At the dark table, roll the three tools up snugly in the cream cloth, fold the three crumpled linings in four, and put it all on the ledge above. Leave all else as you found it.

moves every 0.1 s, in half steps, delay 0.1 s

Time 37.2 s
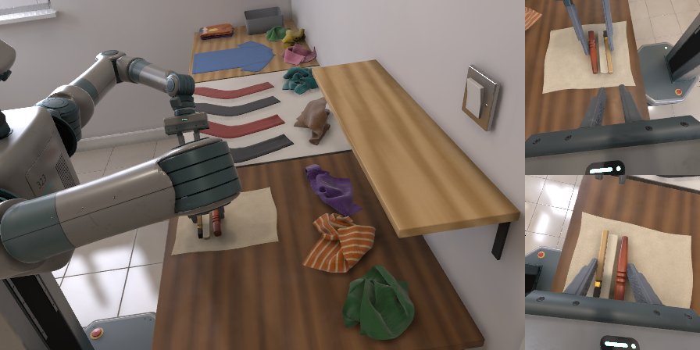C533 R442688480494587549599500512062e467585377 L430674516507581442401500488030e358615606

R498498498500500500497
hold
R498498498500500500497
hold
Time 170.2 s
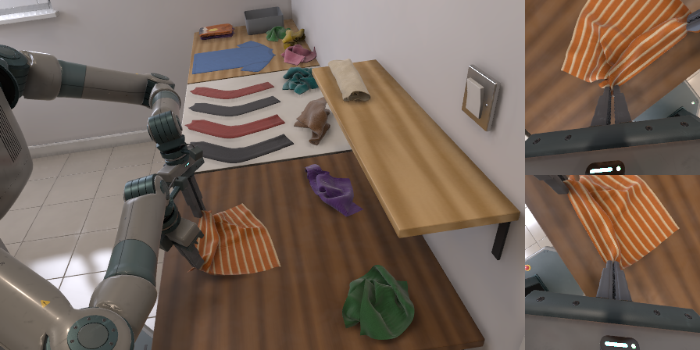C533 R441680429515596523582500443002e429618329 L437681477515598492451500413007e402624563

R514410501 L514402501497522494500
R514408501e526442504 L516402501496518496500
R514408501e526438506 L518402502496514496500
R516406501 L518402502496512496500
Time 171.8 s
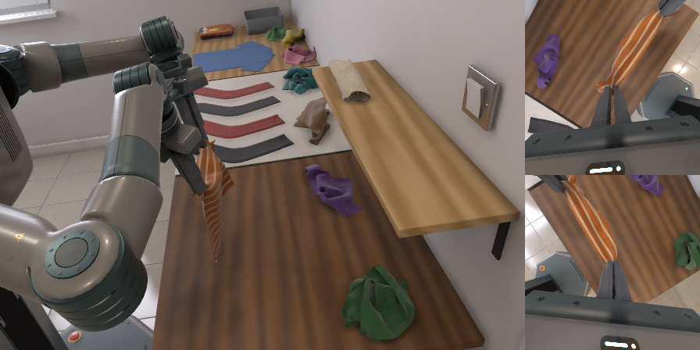C533 R453628430515596522582500442002e440585333 L449628478519596481430500429007e413592567

R498498500500500498500
hold
hold
hold
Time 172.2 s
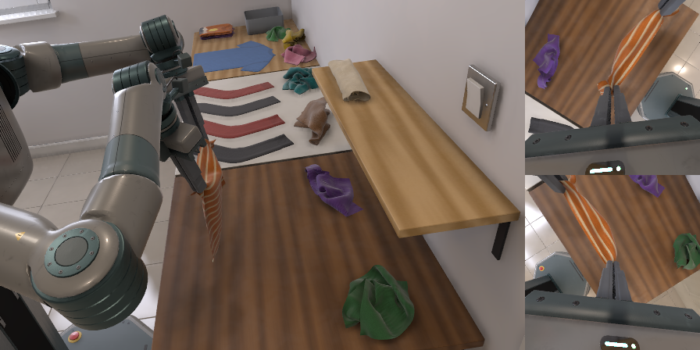C533 R453627430516596523582500442002e440584333 L449628478519596481430500429007e413592567

hold
hold
hold
hold
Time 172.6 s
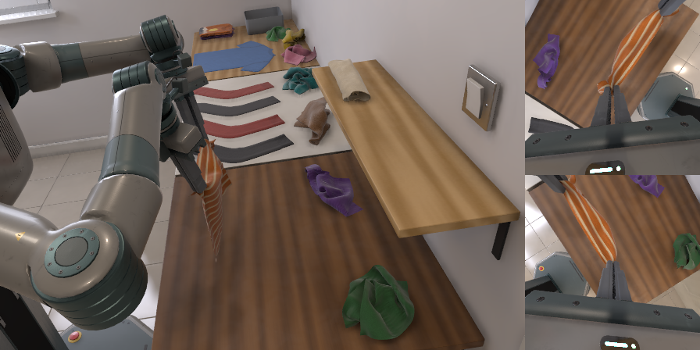C533 R453628430516596523582500442002e440584333 L449628478520596481430500429007e413592567

hold
hold
hold
hold
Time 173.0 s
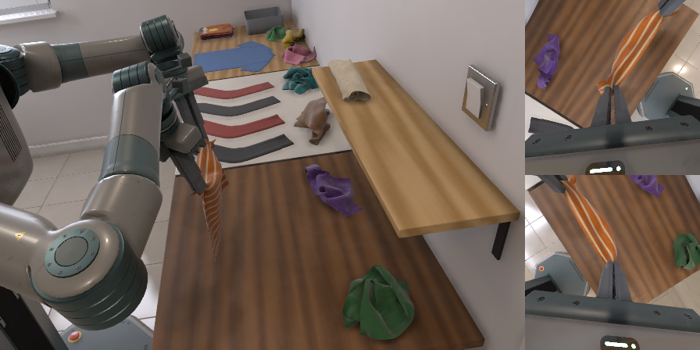C533 R453628430516596523582500442002e440584333 L449628478520596481430500429007e413592567

hold
hold
hold
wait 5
R486502499 L488504499
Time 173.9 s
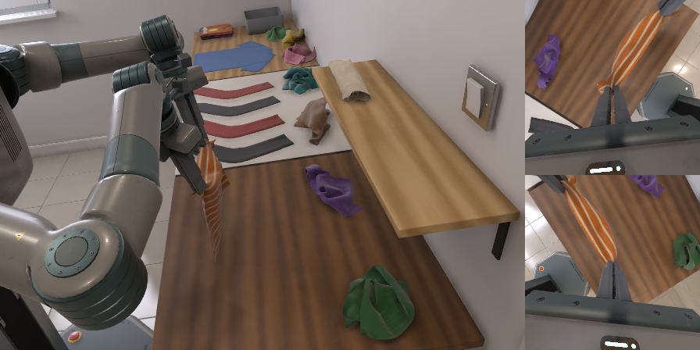C533 R453628430516596523582500442002e440584333 L449628478519596481430500429007e413592567

R474506498 L476514498
R460514496 L462526497
R452520496500498500500 L452534496
R446530497e496516498 L446546495500502500500
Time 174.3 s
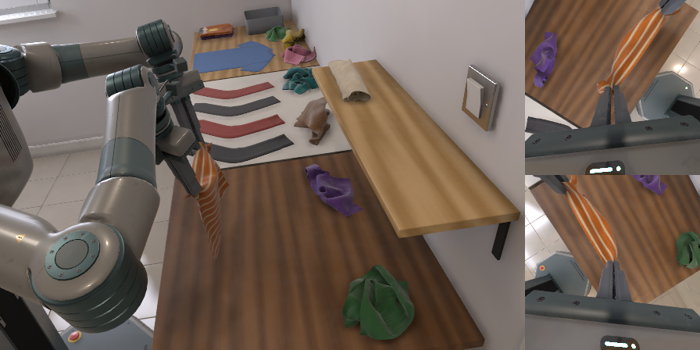C533 R449629429516596523582500442002e440585332 L445631478520596481430500429007e412593567

R446538497 L446556497
R458546498 L458564498
R474552498 L474568500
R496560500 L494570499
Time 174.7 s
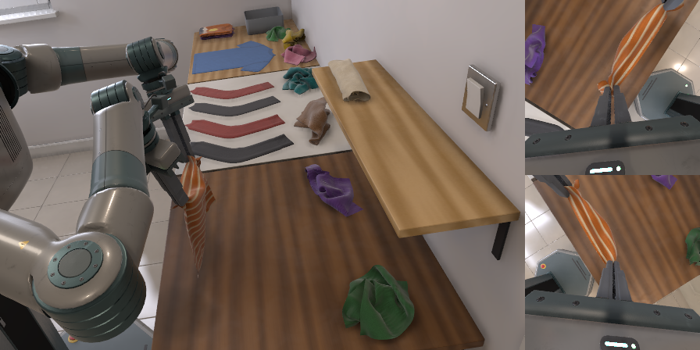C533 R442636429516596523582500443002e440588332 L438640477520596481429500430007e409599569

R514568499 L510572501
R530576501 L526572500
R542580502 L536572503
R548576504 L542568504
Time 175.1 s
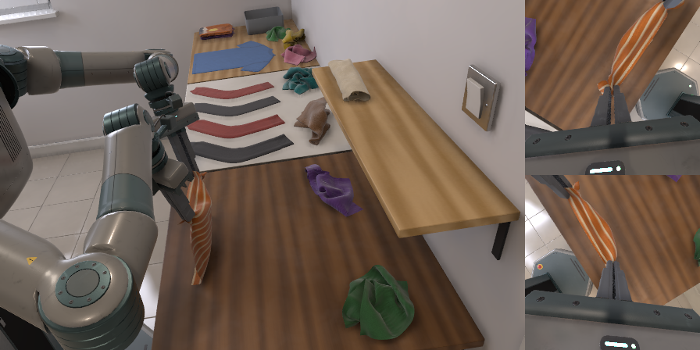C533 R444647429516596523582500443002e438596331 L440652477519596481429500430007e406607570

R550574504 L546564504e492526495
R552568505 L548560504
R556564505 L552558505
R560562503e497522510 L554556503
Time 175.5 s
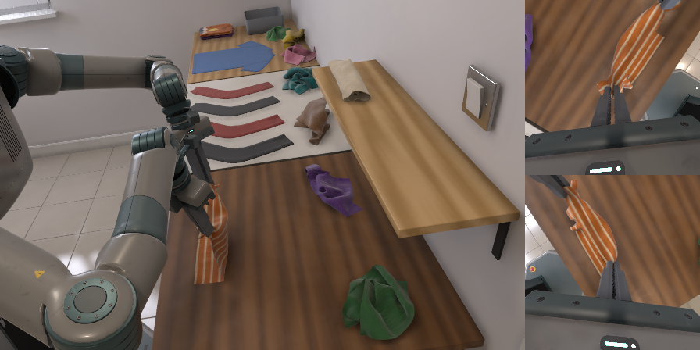C533 R453659430515596523582500443002e436603331 L447663478519596481429500430007e404612569

R564558504 L560554505
R566556506 L564550506
R568554506 L566548506
R570552506 L568546506
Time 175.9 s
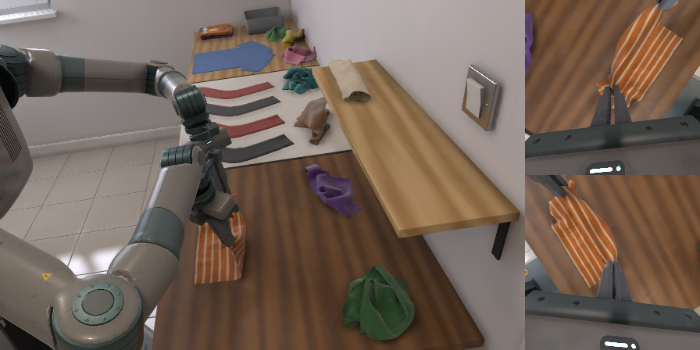C533 R463669431515596522582500443002e436607332 L457672479519596481429500430007e405615567

R572548506 L570542506
R574544505 L572538506
R574542505 L572534504
R576538507 L572530504
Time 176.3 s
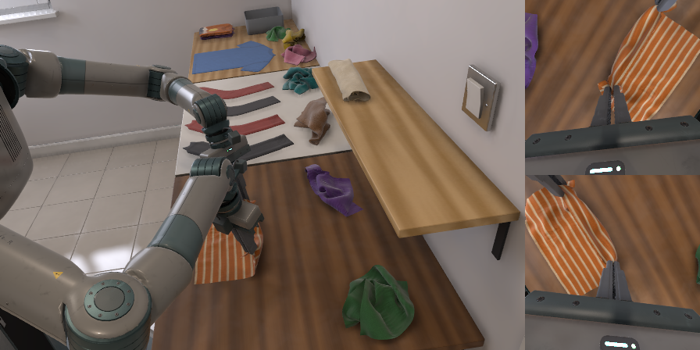C533 R475678432515596523582500443002e436610336 L469679480519596481429500430007e407618563

R576534507 L570526506
R570526506 L564518506
R562520504 L556514505
R548514504 L544508504
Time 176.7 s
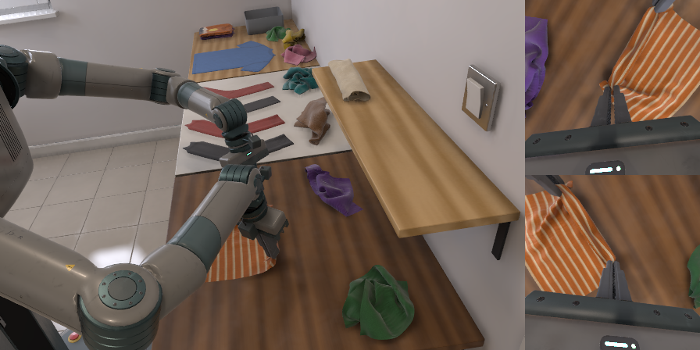C533 R488683433515596523582501443002e438612342 L481684481519596480429499430007e410619558

R536508503 L532506503
R522504502 L520502502
L508500501500500498500
hold
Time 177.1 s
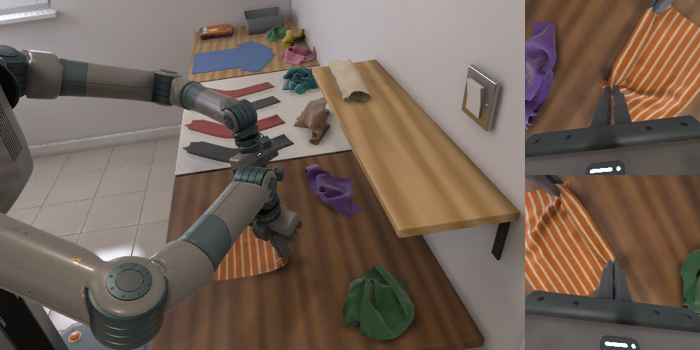C533 R494685434515596523582500443002e439612346 L486685481519596480429500430007e413619555

L498498500
hold
hold
R500496496500500500519 L500496502500500500513
R501492494500500500525 L499492508500500500520
